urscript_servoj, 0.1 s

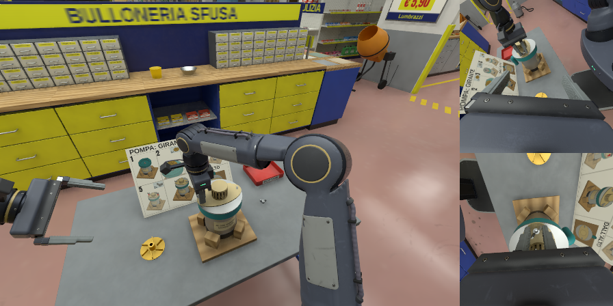R joints -15 41 17 75 -29 78 121, 512 -43 229, 0 0 -100, 99 14 -1, 24. L joints 23 10 4 94 38 86 42, 424 211 349, 8 -86 -51, -90 15 -40, 110. Torso joints 460. Camera 57 -21 739, 78 -21 -60, -26 -97 0
servoj([-0.2654, 0.7135, 0.2975, 1.3139, -0.5088, 1.3556, 2.1078]) # right
rq_move(199) # right
servoj([0.3981, 0.1773, 0.0776, 1.6331, 0.6625, 1.5024, 0.7390]) # left
rq_move(0) # left
set_torso([0.460])

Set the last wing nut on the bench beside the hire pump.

servoj([-0.2654, 0.7131, 0.2976, 1.3136, -0.5088, 1.3564, 2.1076]) # right
